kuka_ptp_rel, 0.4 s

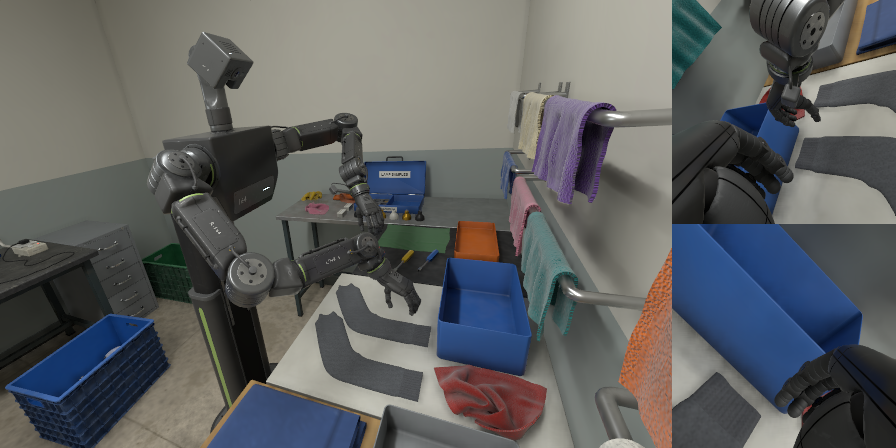R joints 45 19 -70 85 16 -69 62, 557 -27 910, 0 0 -100, 100 6 0, 45, tips 13 11 104, 18 68 106, 3 68 105, -10 69 102, -23 70 92. L joints 103 60 -125 132 50 -39 47, 417 142 1047, 0 0 -100, -73 68 0, 44, tips 13 -11 104, 18 -68 106, 3 -68 105, -10 -68 102, -23 -70 92. Torso joints 856. Base. Camera 701 -718 1447, -38 84 -38, 92 38 -9

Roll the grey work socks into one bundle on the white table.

R: PTP_REL {A1 -0.46, A2 -3.65, A3 -0.43, A4 -6.45, A5 -1.72, A6 2.65, A7 0.75}
R: GRIP(44.8)
L: PTP_REL {A1 -15.29, A2 -0.38, A3 1.08, A4 -3.45, A5 -16.56, A6 4.49, A7 1.64}
L: GRIP(44.7)
